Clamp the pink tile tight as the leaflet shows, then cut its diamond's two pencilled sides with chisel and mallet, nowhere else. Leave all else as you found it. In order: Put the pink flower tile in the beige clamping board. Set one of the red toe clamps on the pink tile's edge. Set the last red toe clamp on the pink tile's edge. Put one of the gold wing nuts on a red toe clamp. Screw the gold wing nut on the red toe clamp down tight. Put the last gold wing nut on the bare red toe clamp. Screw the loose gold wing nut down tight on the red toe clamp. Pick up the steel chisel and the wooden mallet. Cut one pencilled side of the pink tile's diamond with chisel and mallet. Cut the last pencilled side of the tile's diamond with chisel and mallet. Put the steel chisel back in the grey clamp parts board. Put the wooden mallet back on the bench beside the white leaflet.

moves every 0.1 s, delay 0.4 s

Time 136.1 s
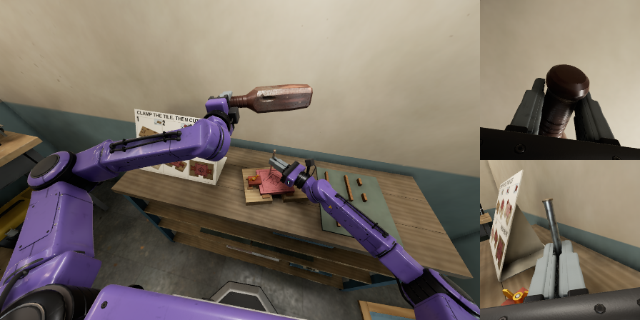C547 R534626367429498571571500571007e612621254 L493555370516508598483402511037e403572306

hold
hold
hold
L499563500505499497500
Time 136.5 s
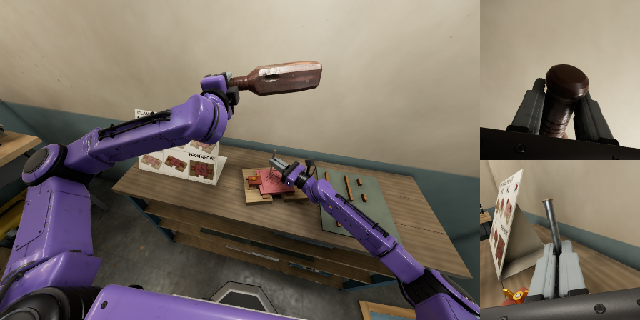C547 R534626367429499571571500571007e613620254 L493548369517508598482402511036e404569307

L498628499510498500500
L492690497509500520500
L486697494504502539490
L493594493501502520500e494528491
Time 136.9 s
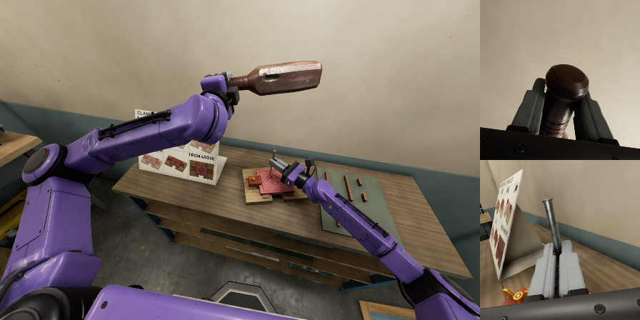C547 R534626367429498571571500571007e613621254 L493548369517507598482402510036e404569307

L506456495501501484500e503491503
R499498498 L513351498500501473490e506454511
R498495496e501499500 L511302499500501478490e513430514
R496494494e502499498 L501341491500501488490e509440507
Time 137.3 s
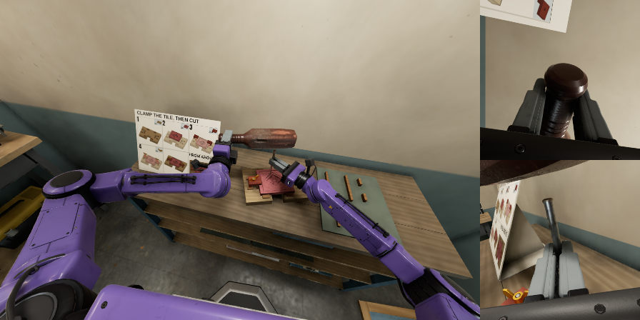C547 R534626367429499571571500571007e613621254 L491596369515502599500400502034e400587303

R493495492e502500497 L493406484500501494490e500464499
R493500493501500500500e500502497 L491462486e495487496
R495504496 Le495496497
R498505499 L497496499501500497500
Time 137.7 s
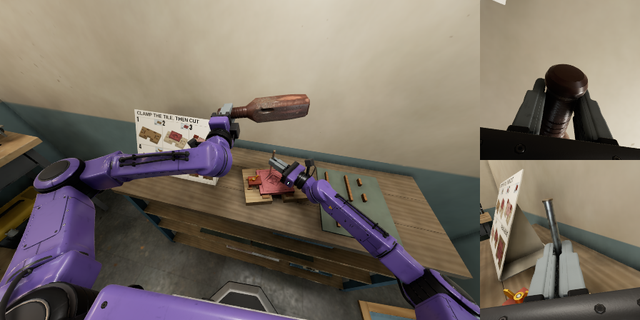C547 R534626366429499571571500571007e612621254 L493562369515499599484401502035e401579305

hold
R501501499
hold
hold
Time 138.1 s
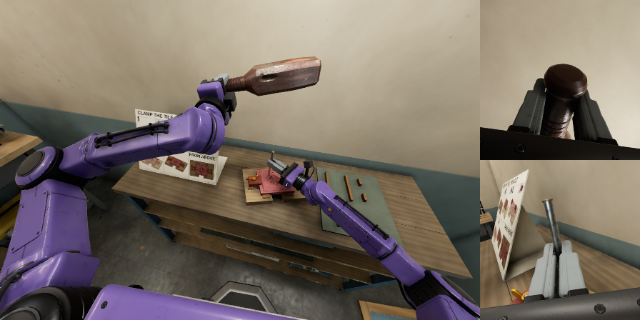C547 R532626365429498571571500571007e613621254 L491547366516499599482402502034e402570305

hold
L499567500501499499500
L497636500502499504500e488558491
L490698498500500526500e486571485
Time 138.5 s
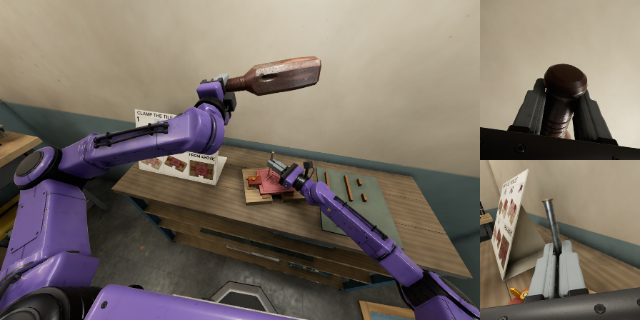C547 R532626365429498571571500571007e612622253 L491547366516499599483402502034e401570305

L484696495498501541500e489560484
L493582494499501517500e495524492
L507444495501501480500e503487504
L513345498499501473490e509448513
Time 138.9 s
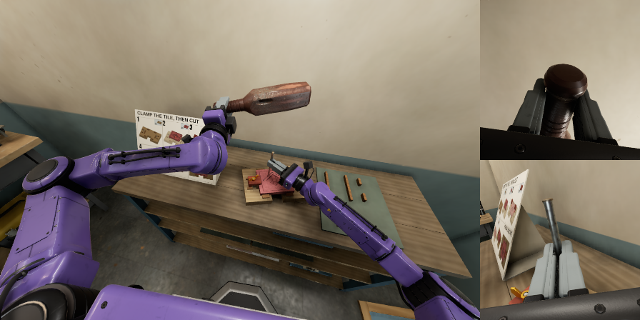C547 R532626365429497571571500571007e612622254 L490571367515497599485401500034e399577305

L511317499500501480490e513435514
L504417496500501490490
L499549495500501499490
L490659498499500521490
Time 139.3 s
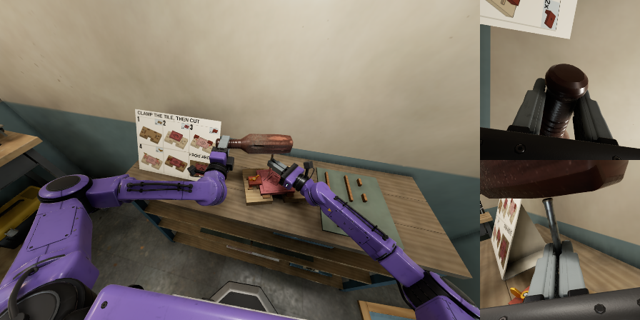C547 R532627365429498571571499571007e613621253 L489593366515500599496400500036e398589301

L484686499499501538490e492556486
L493581497500501516490e495526492
L506444496501501481500e502488503
Re498502500 L512346497499500476464e507449512
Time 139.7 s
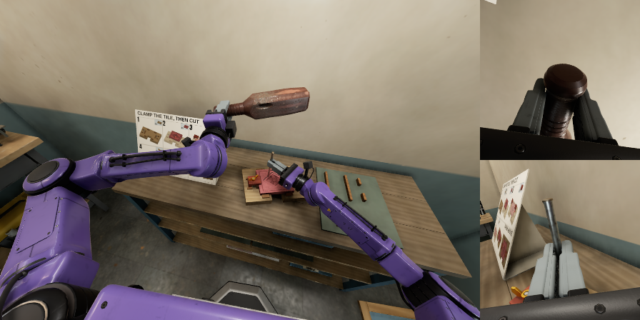C547 R532627365429498571571500571007e612622254 L491566366516498599485401500034e399578305

L511317498499501484500e511433513
L505418495
L500549494500501501500
L490659498499501522500
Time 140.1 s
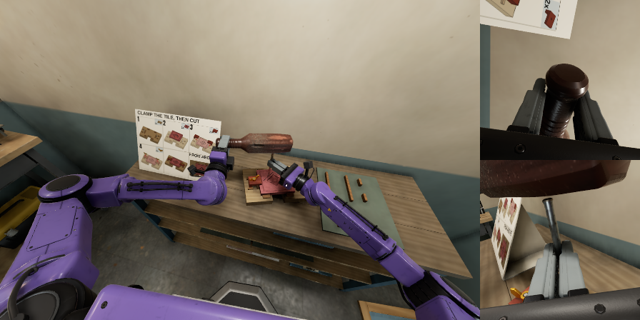C547 R532626365429498571571499571007e613621253 L489593366515499599495400500035e398589301

L483685499499501538500e490558485
L492581497499501516500
R500500499 L506445495501500481500
R499497497 L513346497500501474500
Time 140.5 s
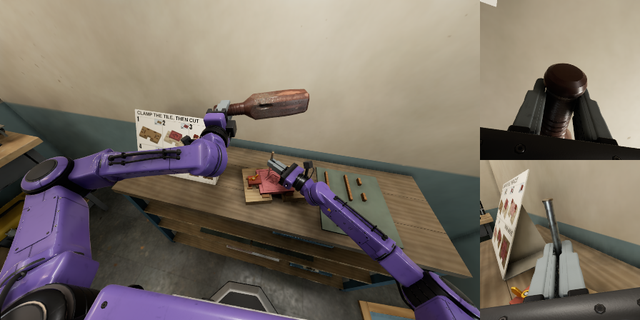C547 R532626365429498571571500571007e612622254 L490572367515499599490401501034e399577305

R497495496 L511307498
R495494494 L501348491e508445506
R492496492 L493412484e500471499
R493500493 L490466486501501496500e496492496
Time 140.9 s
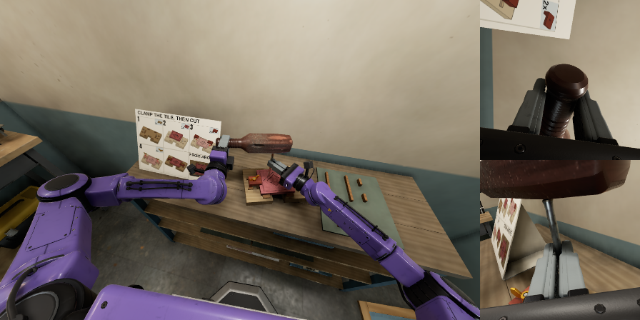C547 R532626365429498571571499571007e613621253 L489593366515501599499400502035e398588302

R495504496 Le494498496
R498504499 L497496499
hold
R501501499 L501498499501500496500
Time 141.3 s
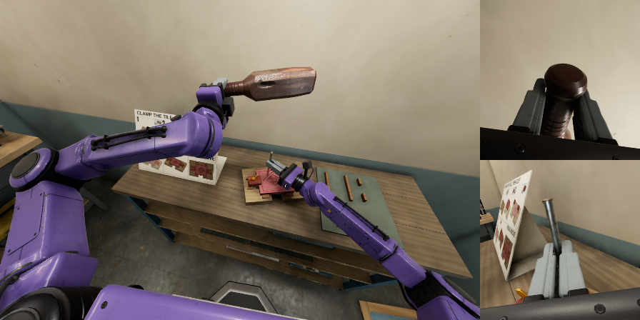C547 R530625363429498571571500571007e613621253 L489548364517500599490401502034e400570305

L500498498
L499498499501500495500
hold
hold
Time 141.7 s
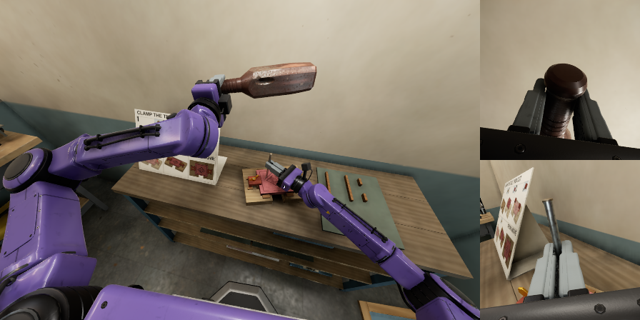C547 R530626362429498571571500571007e613622252 L488547363516499599489401501034e398569303

hold
L500567497502499497500
L498636495503499500500
L491698493501500522500e485572484
